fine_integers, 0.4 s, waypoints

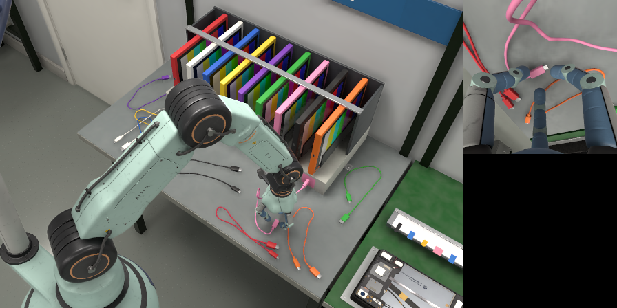R 429 -207 36, 1 0 -100, 65 -76 0, 33, tips 0 -24 146, 22 12 147, -21 12 147. Base. Camera -185 -526 1205, 48 38 -79, 61 -79 -1
42941,-20694,3612,-29454,-10914,-126,3323,0,-2445,14634,2159,1242,14711,-2118,1229,14682,0,0,0

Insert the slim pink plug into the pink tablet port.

42779,-20629,3473,-29469,-10885,-148,3707,0,-2745,14734,2360,1342,14711,-2318,1329,14682,-1,2,1
